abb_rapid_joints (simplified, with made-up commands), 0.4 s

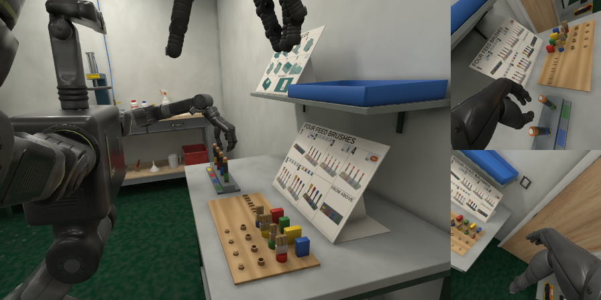R joints 153 72 -85 94 -81 115 -156, 324 -423 498, 1 0 -100, 100 -1 1, 96, tips 15 -12 123, 21 106 124, 4 106 125, -13 107 122, -28 104 102. L joints 80 75 -66 110 96 -64 -9, 455 295 176, 0 -1 -100, -72 69 -1, 20, tips 15 -30 124, 23 -65 126, 6 -64 125, -10 -40 66, -22 -39 60. Torso joints 253. Base. Camera 255 -701 462, 19 94 -28, 97 -22 -7
T_ROB_R: MoveAbsJ [153.3,72.4,-85.3,94.0,-81.4,114.7,-155.9], v10, fine, tool0;
T_ROB_R: g_MoveTo 96.0;
T_ROB_R: Set_thumb [15.0,-12.0,123.1];
T_ROB_R: Set_index [21.1,105.7,124.2];
T_ROB_R: Set_middle [4.0,106.3,125.3];
T_ROB_R: Set_ring [-12.5,106.7,121.6];
T_ROB_R: Set_little [-28.1,104.4,102.2];
T_ROB_L: MoveAbsJ [79.9,74.5,-65.9,110.3,96.3,-63.9,-9.3], v10, fine, tool0;
T_ROB_L: g_MoveTo 19.7;
T_ROB_L: Set_thumb [15.2,-29.7,124.3];
T_ROB_L: Set_index [23.4,-64.5,126.0];
T_ROB_L: Set_middle [6.1,-64.4,125.5];
T_ROB_L: Set_ring [-9.9,-40.2,65.8];
T_ROB_L: Set_little [-21.8,-38.9,59.6];
Set_torso [253.4];
Set_base [0.0,0.0,0.0];

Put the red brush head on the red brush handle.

T_ROB_L: MoveAbsJ [80.7,60.4,-66.9,112.3,90.3,-65.5,-3.0], v300, fine, tool0;
T_ROB_L: g_MoveTo 20.4;
T_ROB_L: Set_thumb [15.3,-29.2,124.3];
T_ROB_L: Set_index [23.3,-64.0,125.4];
T_ROB_L: Set_middle [6.0,-64.7,125.5];
T_ROB_L: Set_ring [-10.0,-40.2,66.0];
T_ROB_L: Set_little [-21.6,-38.9,59.6];
